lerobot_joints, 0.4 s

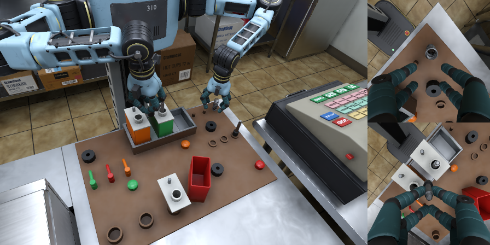R joints 100 40 -86 108 108 -93 27, 412 -92 225, -9 12 -99, 73 68 2, 5, tips 19 -11 129, 19 10 130, -19 5 128, -19 -5 128. L joints 98 62 -111 130 -97 77 112, 363 205 73, 0 0 -100, 71 70 0, 40, tips 19 28 131, 19 -28 131, -19 -28 131, -19 28 131. Torso joints 689. Base. Camera 862 -257 703, -55 36 -75, 46 88 9
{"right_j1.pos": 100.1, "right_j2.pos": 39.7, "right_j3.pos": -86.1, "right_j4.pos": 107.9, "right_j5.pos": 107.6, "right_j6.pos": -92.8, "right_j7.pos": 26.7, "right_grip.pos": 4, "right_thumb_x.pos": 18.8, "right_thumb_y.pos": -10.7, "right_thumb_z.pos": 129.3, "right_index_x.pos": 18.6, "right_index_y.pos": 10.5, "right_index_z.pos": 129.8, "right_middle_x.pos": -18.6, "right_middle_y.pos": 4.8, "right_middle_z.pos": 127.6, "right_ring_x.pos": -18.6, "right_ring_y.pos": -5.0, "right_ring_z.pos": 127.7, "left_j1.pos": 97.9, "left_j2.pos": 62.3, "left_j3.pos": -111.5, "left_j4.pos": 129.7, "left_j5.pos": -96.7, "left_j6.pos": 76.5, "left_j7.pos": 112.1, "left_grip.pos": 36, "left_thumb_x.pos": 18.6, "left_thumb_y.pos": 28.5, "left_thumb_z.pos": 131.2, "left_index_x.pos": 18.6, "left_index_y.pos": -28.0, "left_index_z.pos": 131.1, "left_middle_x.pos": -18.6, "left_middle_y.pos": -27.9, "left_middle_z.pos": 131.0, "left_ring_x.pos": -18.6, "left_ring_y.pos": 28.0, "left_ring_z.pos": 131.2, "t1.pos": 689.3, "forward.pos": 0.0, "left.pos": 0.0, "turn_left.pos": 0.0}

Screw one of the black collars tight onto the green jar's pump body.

{"right_j1.pos": 100.5, "right_j2.pos": 45.6, "right_j3.pos": -84.7, "right_j4.pos": 114.2, "right_j5.pos": 109.4, "right_j6.pos": -94.7, "right_j7.pos": 26.1, "right_grip.pos": 0, "right_thumb_x.pos": 18.7, "right_thumb_y.pos": 11.0, "right_thumb_z.pos": 117.3, "right_index_x.pos": 18.6, "right_index_y.pos": -23.3, "right_index_z.pos": 106.9, "right_middle_x.pos": -18.6, "right_middle_y.pos": -21.7, "right_middle_z.pos": 108.8, "right_ring_x.pos": -18.6, "right_ring_y.pos": 21.6, "right_ring_z.pos": 108.9, "left_j1.pos": 97.9, "left_j2.pos": 62.2, "left_j3.pos": -111.5, "left_j4.pos": 129.6, "left_j5.pos": -96.7, "left_j6.pos": 76.6, "left_j7.pos": 112.0, "left_grip.pos": 36, "left_thumb_x.pos": 18.6, "left_thumb_y.pos": 28.5, "left_thumb_z.pos": 131.2, "left_index_x.pos": 18.6, "left_index_y.pos": -28.3, "left_index_z.pos": 131.1, "left_middle_x.pos": -18.6, "left_middle_y.pos": -28.0, "left_middle_z.pos": 130.9, "left_ring_x.pos": -18.6, "left_ring_y.pos": 27.2, "left_ring_z.pos": 131.2, "t1.pos": 689.3, "forward.pos": 0.0, "left.pos": -0.1, "turn_left.pos": 0.0}
